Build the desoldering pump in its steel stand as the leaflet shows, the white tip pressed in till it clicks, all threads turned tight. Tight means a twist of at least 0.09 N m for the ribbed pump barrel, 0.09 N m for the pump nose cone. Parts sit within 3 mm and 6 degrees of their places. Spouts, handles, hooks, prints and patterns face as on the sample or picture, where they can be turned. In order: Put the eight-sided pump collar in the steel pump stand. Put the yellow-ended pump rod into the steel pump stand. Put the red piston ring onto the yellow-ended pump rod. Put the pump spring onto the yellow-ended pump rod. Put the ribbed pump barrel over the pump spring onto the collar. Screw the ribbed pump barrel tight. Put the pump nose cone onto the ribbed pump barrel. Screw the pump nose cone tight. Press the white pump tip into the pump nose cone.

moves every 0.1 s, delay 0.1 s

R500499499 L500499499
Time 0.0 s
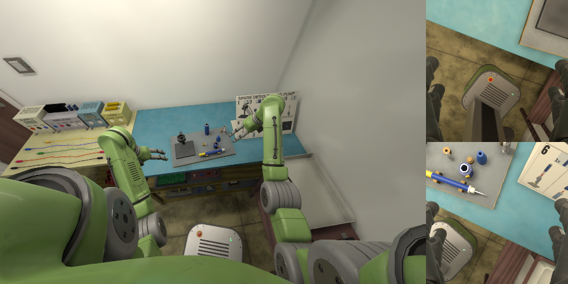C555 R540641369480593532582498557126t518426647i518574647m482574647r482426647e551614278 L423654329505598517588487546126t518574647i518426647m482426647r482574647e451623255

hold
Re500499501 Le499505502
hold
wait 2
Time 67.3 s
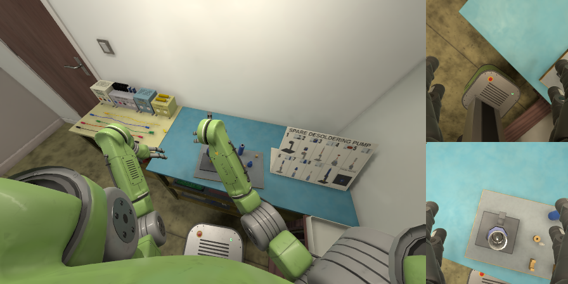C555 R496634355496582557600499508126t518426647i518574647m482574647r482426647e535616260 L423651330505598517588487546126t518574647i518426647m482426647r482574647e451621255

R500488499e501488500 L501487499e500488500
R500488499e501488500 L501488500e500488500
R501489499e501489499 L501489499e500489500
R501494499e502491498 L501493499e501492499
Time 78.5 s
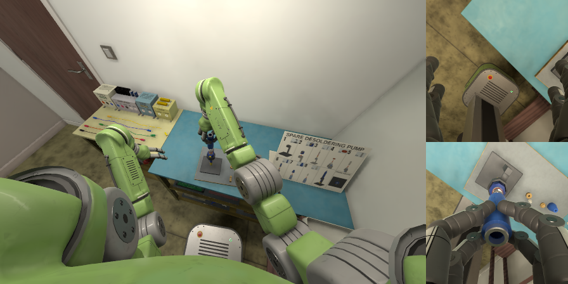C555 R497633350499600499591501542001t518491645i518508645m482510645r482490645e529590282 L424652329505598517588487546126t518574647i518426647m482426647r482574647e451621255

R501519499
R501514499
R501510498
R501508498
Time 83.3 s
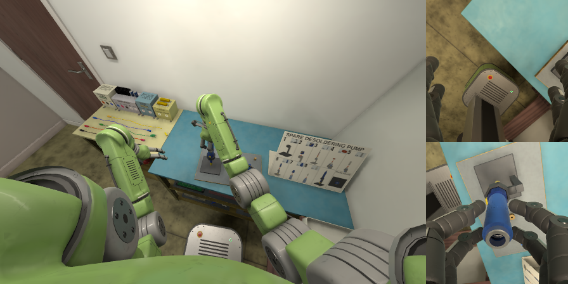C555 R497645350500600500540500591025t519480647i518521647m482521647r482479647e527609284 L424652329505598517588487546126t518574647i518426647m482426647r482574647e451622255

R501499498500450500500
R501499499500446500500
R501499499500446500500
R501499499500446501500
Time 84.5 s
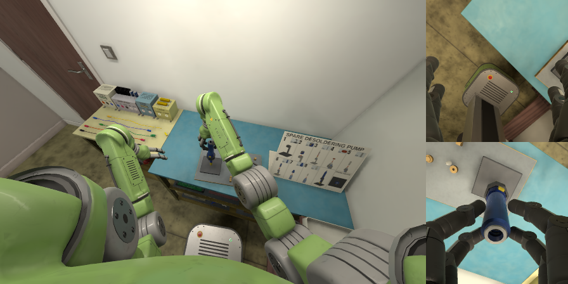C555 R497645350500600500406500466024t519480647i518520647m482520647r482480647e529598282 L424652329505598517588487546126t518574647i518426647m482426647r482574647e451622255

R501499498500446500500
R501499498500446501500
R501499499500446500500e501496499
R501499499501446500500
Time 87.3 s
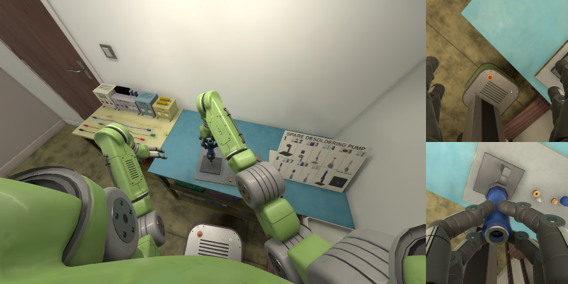C555 R497643350500600500599500514002t519491645i518509645m482510645r482490645e529590280 L424650329505598517588487546126t518574647i518426647m482426647r482574647e451620255

R501500498500552500500m500490496r500512495
R500499498500552500500
R501499498500552500500
R501499499500552500500
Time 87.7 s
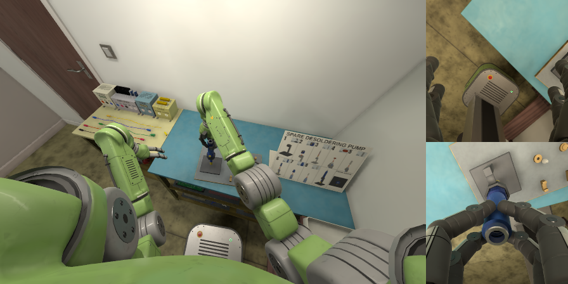C555 R497643350500600500579500439001t519491645i518509645m482510645r482491645e529594281 L424650329505598517588487546126t518574647i518426647m482426647r482574647e451620255

R501499499500553500500
R501499499500552500500
R501499499500552500500
R500499499500552500500
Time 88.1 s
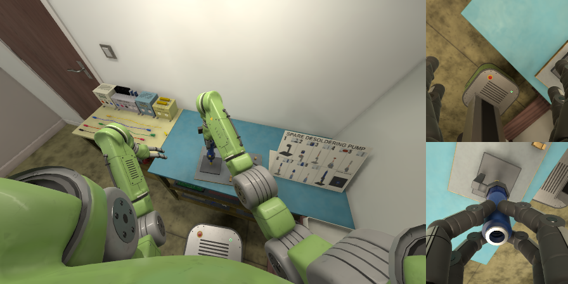C555 R497643350500600500513500401001t519491645i518509645m482510645r482491645e529599282 L424650329505598517588487546126t518574647i518426647m482426647r482574647e451620255

R500499499500552500500
R501499499500552500500
R501499499500553500500e500503501
R501499498500552500500e500498500
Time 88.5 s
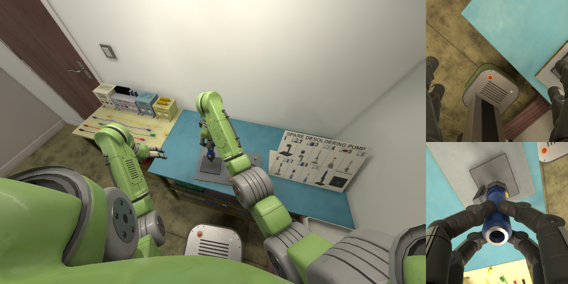C555 R497644350500600500438500421001t519491645i518509645m482510645r482491645e528603283 L424650329505598517588487546126t518574647i518426647m482426647r482574647e451620255

R501499498500552500500
R501499499500552500500e500502502
R501499499500552500500e500499501
R501499499500552500500e500498501
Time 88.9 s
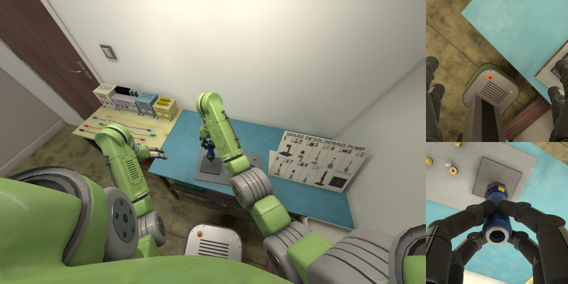C555 R497644350500600500401500489001t519491645i518509645m482510645r482491645e528605283 L424651329505598517588487546126t518574647i518426647m482426647r482574647e451621255

R501499498500552500500e500500501
R501499498501553500500e500500501
R501499499501553500500e500500501
R501499499500552500500e500499501
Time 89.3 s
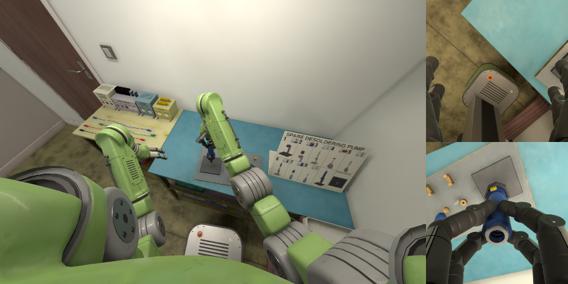C555 R497645350500600500422500563001t519491645i518509645m482510645r482491645e528605283 L424651329505598517588487546126t518574647i518426647m482426647r482574647e451621255

R501499499500552501500e500501502
R501499499501552500500
R501499498500552500500
R500498498500552501500t500504499i500494498m500494498r500506498
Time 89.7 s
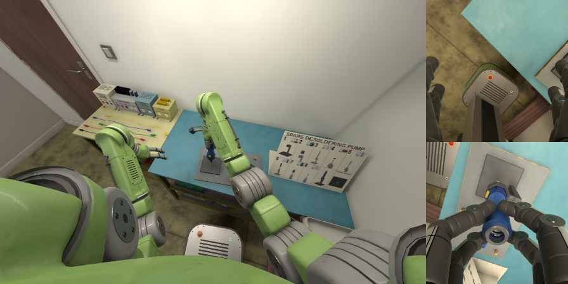C555 R497644350500600500490500600001t519491645i518509645m482510645r482491645e528605283 L424651329505598517588487546126t518574647i518426647m482426647r482574647e451621255

R501498499501552500500t500501500i500499500m500499500r500501500
R501500499500542500500t500499500i500501500m500501500r500499500
R500501499500521500500t500498500i500501500m500502500r500499500
R501502498500506500500t500498499i500502499m500502499r500498499
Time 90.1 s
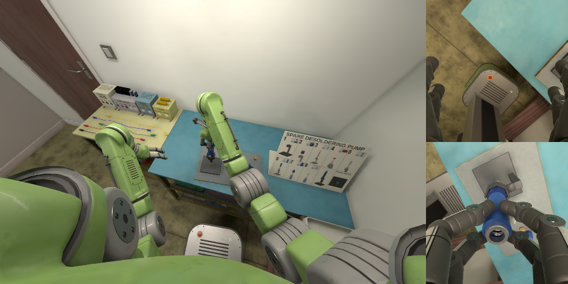C555 R497644350500600500559500581004t519491646i518510646m482511646r482490646e527609284 L424651329505598517588487546126t518574647i518426647m482426647r482574647e451621255

Rt500497500i500502500m500503500r500497500
Rt499491500i500509500m500508500r500491500
Rt499492501i500511501m500510502r500490501
Ri500511501m500511502
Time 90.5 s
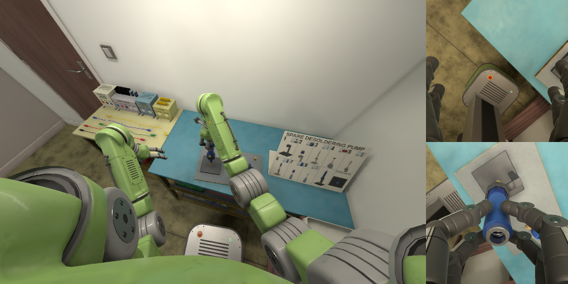C555 R497645350500600500564500577011t519486646i518513646m482514645r482486646e527610285 L424651329505598517588487546126t518574647i518426647m482426647r482574647e451621255

Ri500504501m500504501r500497501
R501498499500493500500m500499500
R501496499500485500500t500499500i500498500
R501497498500471500500
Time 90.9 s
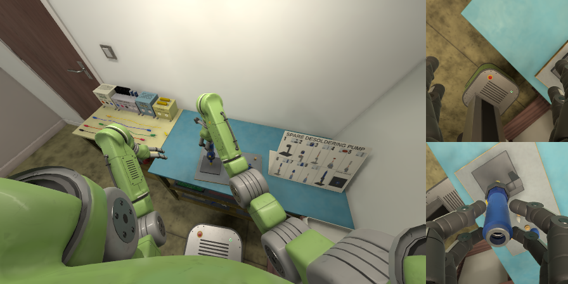C555 R497645350500600500560500580025t518481646i518522647m482522647r482479647e527610284 L424651329505598517588487546126t518574647i518426647m482426647r482574647e451621255

R501499498500457500500
R501500499500450500500
R501499499500449501500
R501499499500449501500
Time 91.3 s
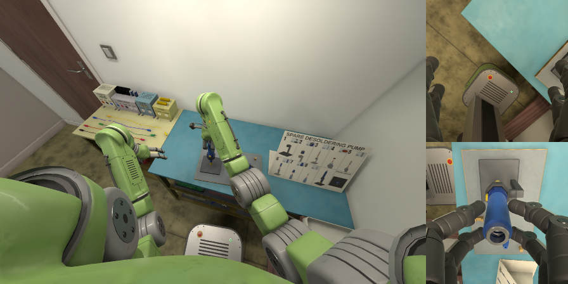C555 R497644350500600500506500600025t518480646i518520647m482520646r482480647e527607284 L424651329505598517588487546126t518574647i518426647m482426647r482574647e451621255

R501499499500449500500
R501499499500449500500
R500499498500449500500
R501499498500449500500
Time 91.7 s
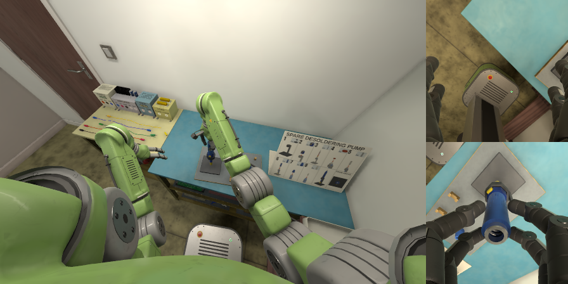C555 R497644350500600500434500576025t518480646i518520647m482520646r482480647e528603283 L424651329505598517588487546126t518574647i518426647m482426647r482574647e451621255

R501499499500449500500
R501499499500449500500
R501499499500449500500
R501499499500449500500
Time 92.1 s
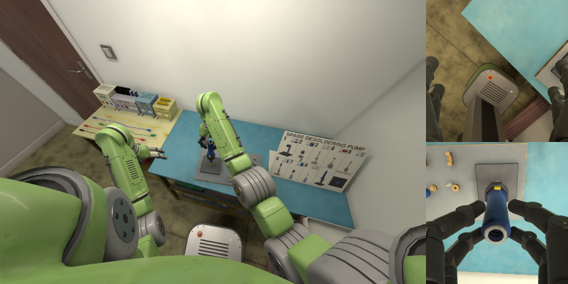C555 R497644350500600500400500508025t518480646i518520647m482520646r482480647e528600282 L424651329505598517588487546126t518574647i518426647m482426647r482574647e451621255

R501500499500449500500
R501500498500449500500
R501499498500449501500
R501499499500449500500
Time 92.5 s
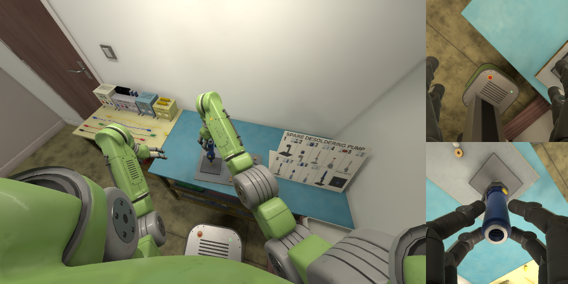C555 R497644350500600500423500436025t518480646i518520647m482520646r482480647e529596281 L424651329505598517588487546126t518574647i518426647m482426647r482574647e451621255

R501499499500449500500
R500499499500449500500e500496500
R501499498500449500500
R501500498500449500500e500500500
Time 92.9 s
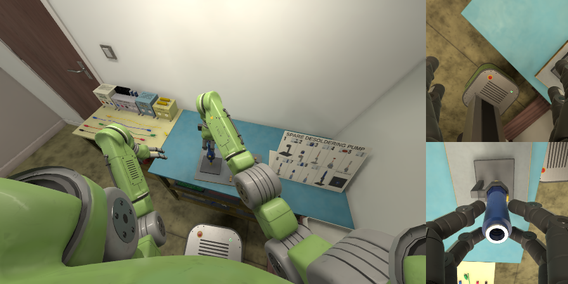C555 R497644350500600500490500400025t518480646i518520647m482520646r482480647e529593281 L424651329505598517588487546126t518574647i518426647m482426647r482574647e451621255

R501499499500449501500e500502500
R501499499500449500500e500501501
R501498499501449500500e500501500
R501500499500449500500
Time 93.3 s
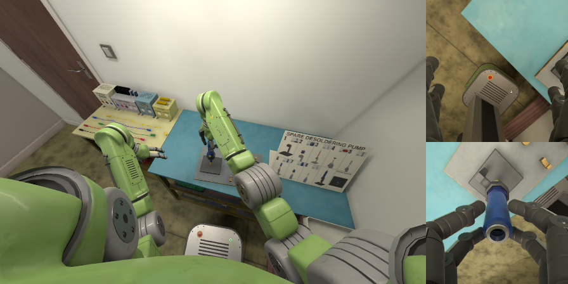C555 R497643350500600500563500422025t518480646i518520647m482520646r482480647e529592281 L424650329505598517588487546126t518574647i518426647m482426647r482574647e451620255

R501500499500448500500
R501499499500448500500
R501499498500449501500t500501500i500498500m500499500r500502500
R501499498500449501500t500504500i500495500m500496500r500505500
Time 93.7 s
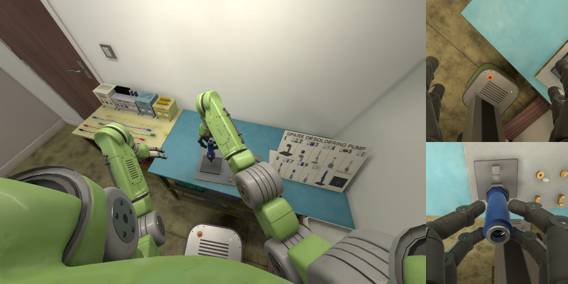C555 R497643350500600500599500489025t518480646i518520647m482520646r482480647e529590280 L424650329505598517588487546126t518574647i518426647m482426647r482574647e451620255

R501499499500450500500i500495500r500505500
R501499499500466500500t500504500i500495500m500496500r500505500
R501499499500487500500t500504500i500495500m500495500r500505500
Rt500504500i500495500r500505500
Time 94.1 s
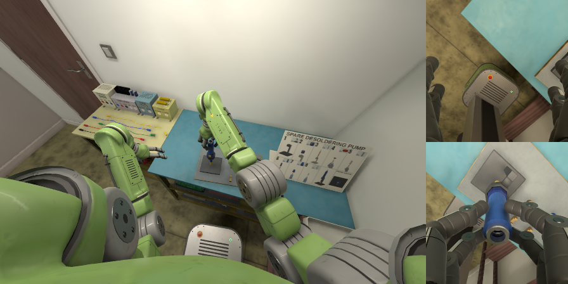C555 R497643350500600500584500554016t518484646i518516647m482517646r482484647e529586280 L424650329505598517588487546126t518574647i518426647m482426647r482574647e451620255

Rt500504500m500496500
Rt500501499i500496498m500496498r500505498
R501500498500503500500t500502499i500494497m500494497r500507497
R500500498500511500500t500503498i500493496m500493497r500508496e500510501 Le500499501
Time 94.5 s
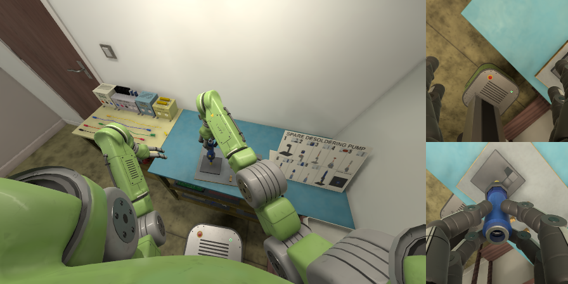C555 R497643350500600500583500555008t518488646i518512647m482514647r482487647e529586280 L424650329505598517588487546126t518574647i518426647m482426647r482574647e451620255

R501499499500500500500i500493497m500493497r500508496e499500501
hold
hold
hold
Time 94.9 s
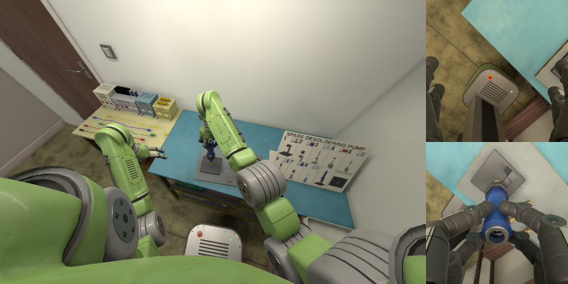C555 R497644350500600500584500554005t518489645i518509645m482511645r482490645e529587280 L424651329505598517588487546126t518574647i518426647m482426647r482574647e451620255

hold
R501499498500501500500 L501499499
R501500498500508500500 L502499503
R501501499501518500500 L502499508
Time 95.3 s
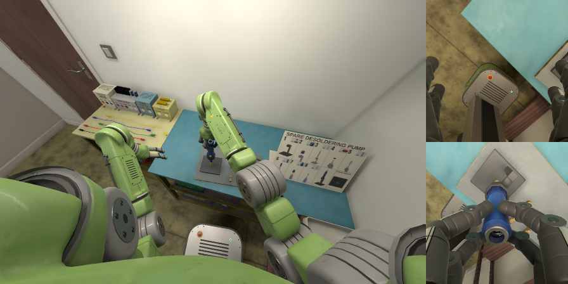C555 R497644350500600500585500553004t518489645i518509645m482511645r482490645e529587280 L424651329505598517588487546126t518574647i518426647m482426647r482574647e451620255

R501500499501533500500 L502499511
R501500499500547501500 L503499513
R501500499500553501500t500503499 L503499514
R501500498500554500500i500493498m500493498r500508497 L503499513
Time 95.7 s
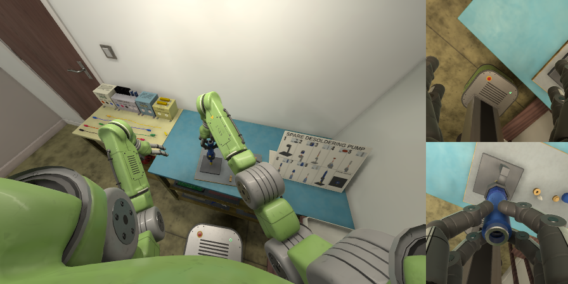C555 R497644350500600500600500509004t518489645i518509645m482511645r482490645e529590280 L424651335505598517588487546126t518574647i518426647m482426647r482574647e449620259

R501500498500554500500t500504498i500492497m500492497r500510496 L503499511
R500500499500554500500t500505498i500491496m500491497 L503499509
R500500499500554500500 L502499505
R501499499500554500500
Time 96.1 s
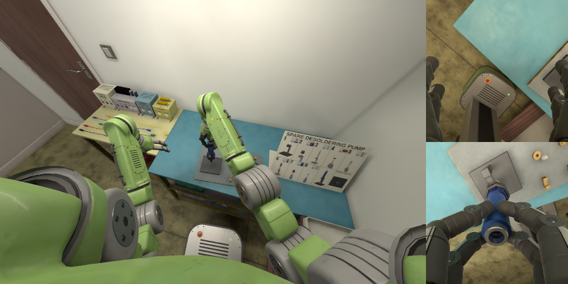C555 R497645350500600500574500433002t519490645i518508645m482510645r482490645e529595281 L425651340505598517588487546126t518574647i518426647m482426647r482574647e448620263

R501499499500554500500
R501499499500554500500
R501499499500554500500
R501499499500554500500
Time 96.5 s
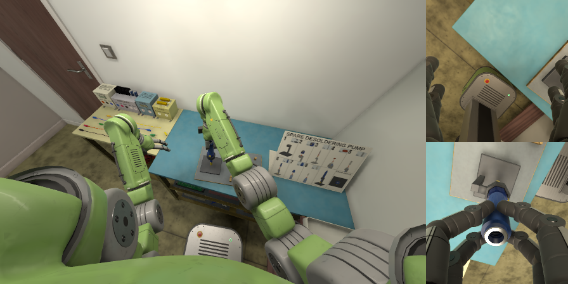C555 R497645350500600500502500400002t519490644i518508645m482509645r482490645e529600282 L425651341505598517588487546126t518574647i518426647m482426647r482574647e448620264

R501499499500554500500
R501499499500554500500
R501499498500554500500e499502501
R501499498500554500500
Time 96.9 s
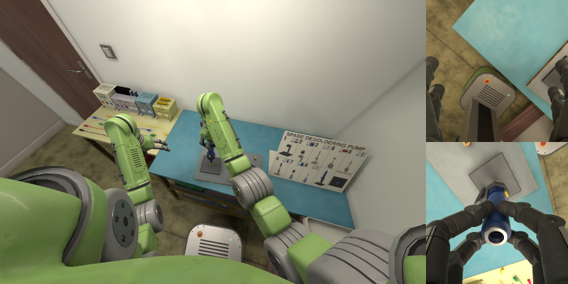C555 R497645350500600500428500431002t519490644i518508645m482509645r482490645e528605283 L425651341505598517588487546126t518574647i518426647m482426647r482574647e448620264

R501499498500554500500e499499500
R501499499500554500500
R501499499500555500500e500500501
R501500499500555500500e500499501
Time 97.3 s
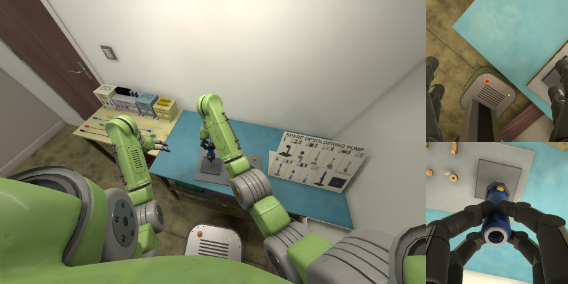C555 R497646350500600500400500505002t519490645i518508645m482509645r482490645e528607283 L425652340505598517588487546126t518574647i518426647m482426647r482574647e448621263

R501499499500554500500e500499501
R501499499500554500500e500500501
R501499499501554500500e500500501
R501499498501554500500e500500501
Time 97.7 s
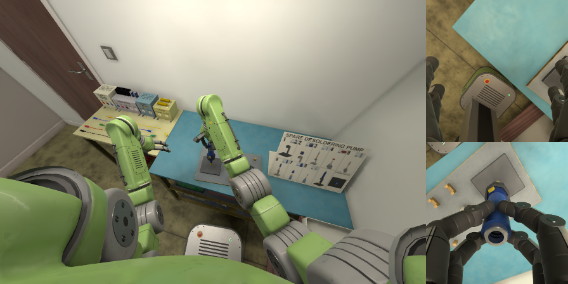C555 R497647350500600500436500577002t519490645i518508645m482509645r482490645e528607283 L425653340505598517588487546126t518574647i518426647m482426647r482574647e448621263

R501498498500554500500
R501498499500554500500t500503499
R500499499501554500500t500500499i500497498m500497498r500505497
R501500498501550500500t500494501i500506501m500505501r500497500
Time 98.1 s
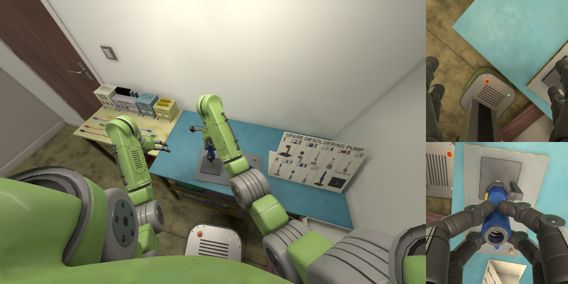C555 R497647350500600500513500599002t519490645i518508645m482509645r482490645e528608284 L425653340505598517588487546126t518574647i518426647m482426647r482574647e448621263

R501501498500532501500t499490502i500511502m500510502r500491501
R501502499t499490502i500512502m500511502r500490502e501501501
Rt500494501i500511501r500490501e500499501
Ri500505501m500504501r500496501
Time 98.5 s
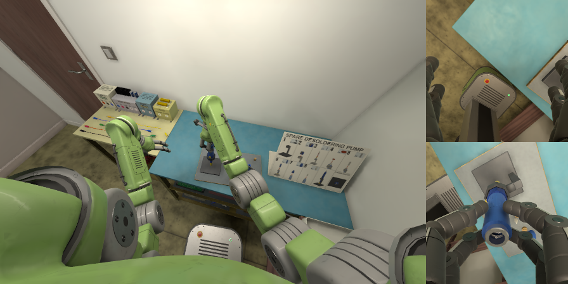C555 R497648350500600500558500582019t518482646i518516646m482517646r482484646e528612284 L425653340505598517588487546126t518574647i518426647m482426647r482574647e448621263

Ri500501500m500501500r500499500
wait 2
Ri500499500
Rt500501500 L501498498
R502500498 L502498497
hold
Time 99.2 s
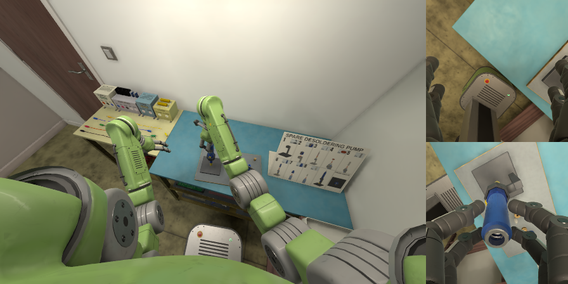C555 R497648350500600500557500582025t519479646i518520647m482520647r482479647e528612284 L425653340505598517588487546126t518574647i518426647m482426647r482574647e448621263

R501499498
hold
hold
R501497499500492500500
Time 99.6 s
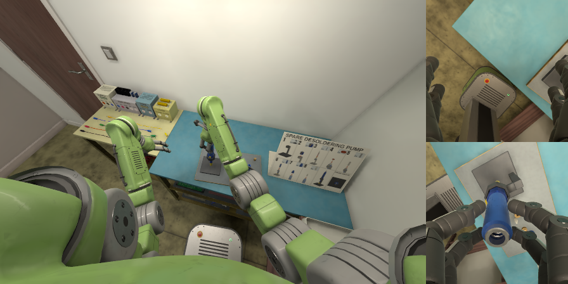C555 R497648350500600500557500582024t519480646i518520647m482520647r482479647e528612284 L426653340505598517588487546126t518574647i518426647m482426647r482574647e448621263

R501496499500482500500
R501497498501467500500
R501498498501454500500
R501498499500449500500
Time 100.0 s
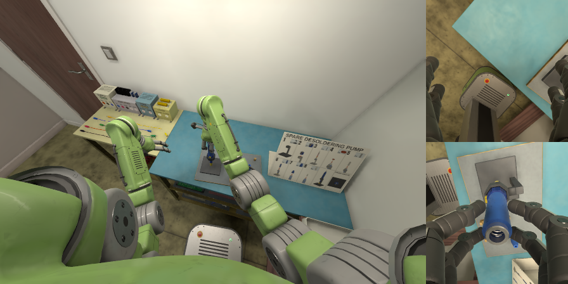C555 R497647350500600500523500597024t519480646i518520647m482520647r482479647e528610283 L426653340505598517588487546126t518574647i518426647m482426647r482574647e448621263

R501499499500448500500
R501500499500447500500
R501500499500447500500
R501499498500448500500
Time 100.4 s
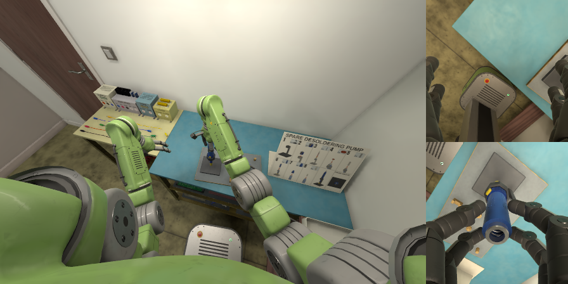C555 R497647350500600500447500585024t519480646i518520647m482520647r482479647e528607283 L426653340505598517588487546126t518574647i518426647m482426647r482574647e448621263

R501499498500448500500
R501499499500447500500
R501499499500447500500
R501499499500448500500
